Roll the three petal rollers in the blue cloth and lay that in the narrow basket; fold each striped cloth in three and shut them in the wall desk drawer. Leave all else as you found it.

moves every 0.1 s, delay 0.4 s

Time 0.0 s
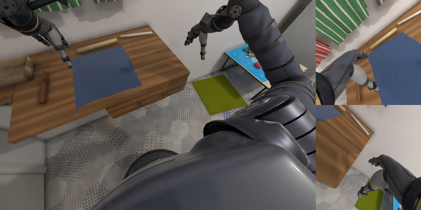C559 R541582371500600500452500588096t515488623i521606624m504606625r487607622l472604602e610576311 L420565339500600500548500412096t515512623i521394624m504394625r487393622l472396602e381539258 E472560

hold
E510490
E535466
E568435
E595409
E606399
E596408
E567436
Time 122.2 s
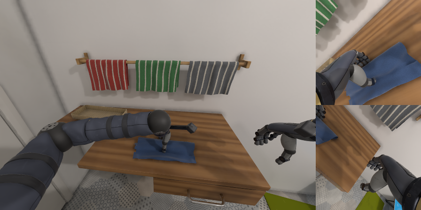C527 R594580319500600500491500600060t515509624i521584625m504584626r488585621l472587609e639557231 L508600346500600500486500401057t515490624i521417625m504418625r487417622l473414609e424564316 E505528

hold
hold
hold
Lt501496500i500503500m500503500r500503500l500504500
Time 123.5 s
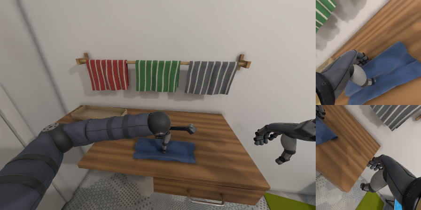C527 R594580319500600500491500600060t515509624i521584625m504584626r488585621l472587609e639557231 L508601346500600500486500401052t515490624i521422626m504423626r487423622l473424609e424564316 E505528

Lt500497500m500506499r500506500l500505500
Lt500497500i500505500m500506499l500505500
Li500505500m500505500r501506500l500505500
Li500505500m500505500r501507499l500505500
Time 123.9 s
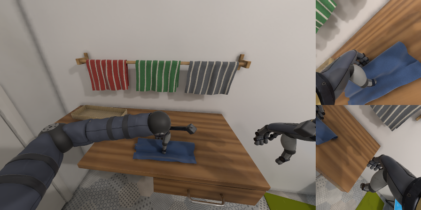C527 R594580319500600500491500600060t515509624i521584625m504584626r488585621l472587609e639557231 L508601346500600500486500401051t515494624i521427625m504428626r487428622l472431609e424564316 E505528

Li500506500m500506500r500507499l500505500
Lt499496500i500507499m500506499r500507499l500505500
Li500508499m500507499r500507499l500506500
Lt499495500i500503499m500507499r501507499l501506500
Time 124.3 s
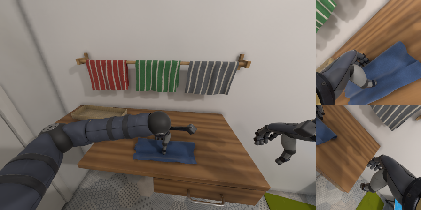C527 R594580319500600500491500600060t515509624i521584625m504584626r488585621l472587609e639557231 L508601346500600500486500401050t516496624i521431626m504432626r487432622l472437609e424564316 E505528

Lt499495500m500507499r501507499l501506500
Lt498496500i500503499m500502499l501505500
Lt498491500i500505499m500503498l501497499
Lt497486501i499507499m501504498
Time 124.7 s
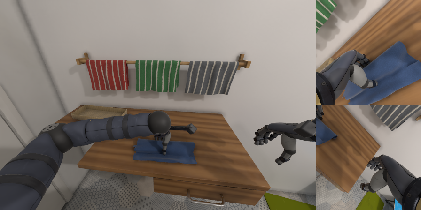C527 R594580319500600500491500600060t515509624i521584625m504584626r488585621l472587609e639557231 L508601346500600500486500401049t517499624i521433626m504435626r487436622l472442610e424564316 E505528

Lt498484500i499508498
Lt498484500
hold
Lm500504499
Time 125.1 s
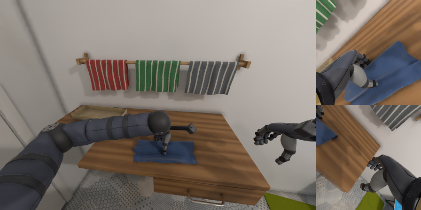C527 R594580319500600500491500600060t515509624i521584625m504584626r488585621l472587609e639557231 L508601346500600500486500401049t518499624i521434626m504436626r487438623l472443609e424564316 E505528

hold
Lt500488499i500507499m500506499
L499501500i500507500m500506500
Lt500490499i500507499
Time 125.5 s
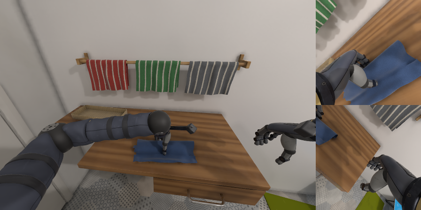C527 R594580319500600500491500600060t515509624i521584625m504584626r488585621l472587609e639557232 L508601346500600500486500401036t516491624i520439624m504440625r488441622l473440609e424564316 E505528

Lt500490499i500508499m500505499r500501500
Lt500489499i500509498m500505499
Lt500488499m500505499
Lt500488499i500509498m500505499r500501500
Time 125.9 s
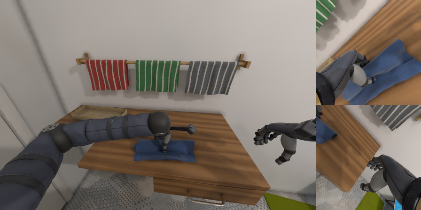C527 R594580319500600500491500600060t515509624i521584625m504584626r488585621l472587609e639557231 L508601346500600500486500401026t516485624i521442625m504445625r488442622l473440609e424564316 E505528

Lt500488499
Lt500489499i499507499m500503500
Lt500490499i499506499m500504500r500501500
Lt500490498i499507498m500505499
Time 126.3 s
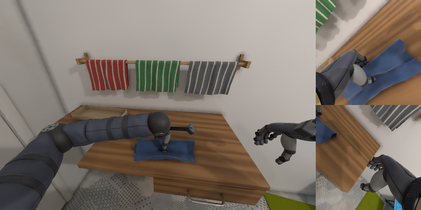C527 R594580319500600500491500600060t515509624i521584625m504584626r488585621l472587609e639557231 L508601346500600500486500401019t515483624i521447625m504450624r488443622l473440609e424564316 E505528

Lt500489498i500508497
Lt500488498i500508497r500501500
hold
hold
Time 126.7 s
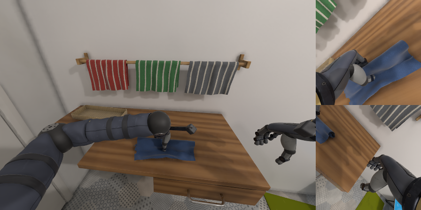C527 R594580319500600500491500600060t515509624i521584625m504584626r488585621l472587609e639557231 L508601346500600500486500401013t515479624i521450625m504452625r488444622l473440609e424564316 E505528

Lr500501500
Lt500487498i499507497
hold
Lr500501500
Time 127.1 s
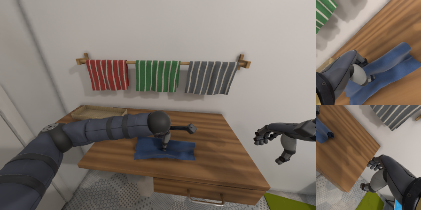C527 R594580319500600500491500600060t515509624i521584625m504584626r488585621l472587609e639557232 L508601346500600500486500401012t515480624i521451625m504454625r488445622l473440609e424564316 E505528

Lt500487498
Lt500488498
Lt500487498r500501500
hold
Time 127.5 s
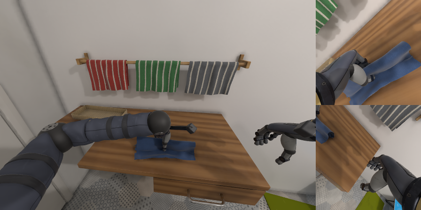C527 R594580319500600500491500600060t515509624i521584625m504584626r488585621l472587609e639557232 L508600346500600501486501401012t515480624i522452625m504453625r488446622l473440609e424564317 E505528

hold
Lr500501500
hold
hold
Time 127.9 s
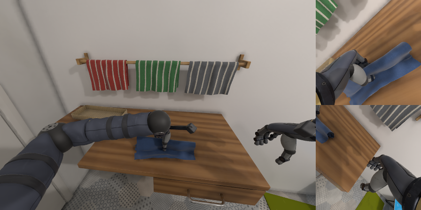C527 R594580319500600500491500600060t515509624i521584625m504584626r488585621l472587609e639557232 L508600346500600500486500401012t516480624i522452625m504453625r488447622l473440609e424564317 E505528

hold
Lr500501500
hold
Lt500487498
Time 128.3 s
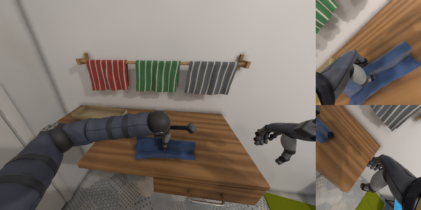C527 R594580319500600500491500600060t515509624i521584625m504584626r488585621l472587609e639557232 L508600346500600500486500401012t516480624i522452625m504453625r488448622l473440609e424564317 E505528

hold
Lr500501500
hold
hold
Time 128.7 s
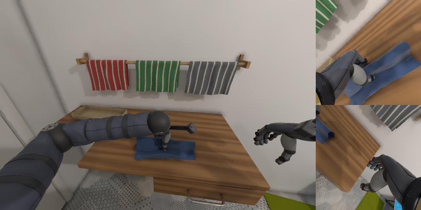C527 R594580319500600500491500600060t515509624i521584625m504584626r488585621l472587609e639557232 L508600346500600501486501401012t516480624i522452625m504453625r488449622l473440609e424564317 E505528

hold
Lr500501499
hold
hold
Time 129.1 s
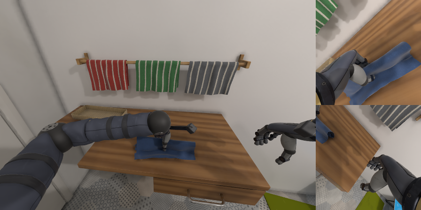C527 R594580319500600500491500600060t515509624i521584625m504584626r488585621l472587609e639557232 L508600346500600501486501401012t516479624i522452625m504453625r488450622l473440609e424564317 E505528

Lr500499500
hold
hold
hold
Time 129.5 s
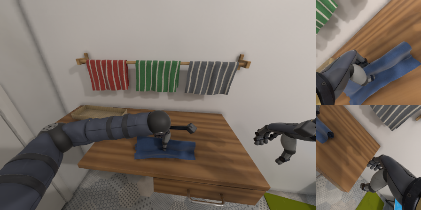C527 R594580319500600500491500600060t515509624i521584625m504584626r488585621l472587609e639557232 L508600346500600500486500401012t516479624i522452625m504453625r488451621l473440609e424564317 E505528

hold
hold
hold
hold
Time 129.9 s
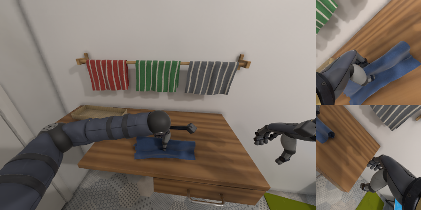C527 R594580319500600500491500600060t515509624i521584625m504584626r488585621l472587609e639557232 L508600346500600501486501401012t516479624i522452625m504453625r488450621l473440609e424564317 E505528

hold
hold
hold
hold
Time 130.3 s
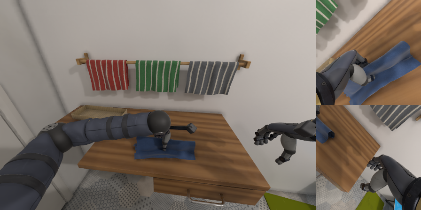C527 R594580319500600500491500600060t515509624i521584625m504584626r488585621l472587609e639557232 L508600346500600501486501401012t516479624i522452625m504453625r488450621l473440609e424564317 E505528

hold
hold
Lr500499500
hold
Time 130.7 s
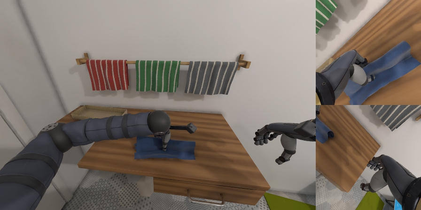C527 R594580319500600500491500600060t515509624i521584625m504584626r488585621l472587609e639557232 L508600346500600500486500401012t516479624i522452625m504453625r488450621l473440609e424564317 E505528

Lt500487498
hold
hold
L500502500
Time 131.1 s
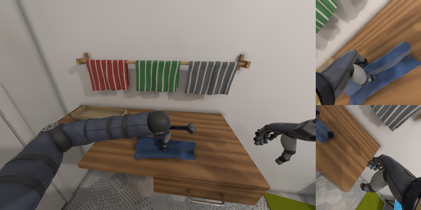C527 R594580319500600500491500600060t515509624i521584625m504584626r488585621l472587609e639557232 L508600346500600500486500401012t516479624i522452625m504453625r488449621l473440609e424564317 E505528

L500500500
L499496501t500486498
L499492501
L499489501
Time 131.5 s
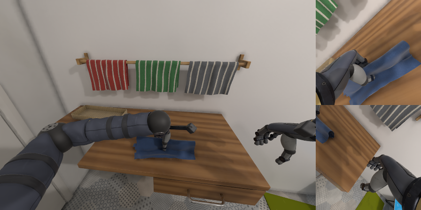C527 R594580319500600500491500600060t515509624i521584625m504584626r488585621l472587609e639557232 L508600346500600500486500401012t516479624i522452625m504453625r488449621l473440609e424564317 E505528

L500488500
L500488500m501505498
L499489500
L498489501
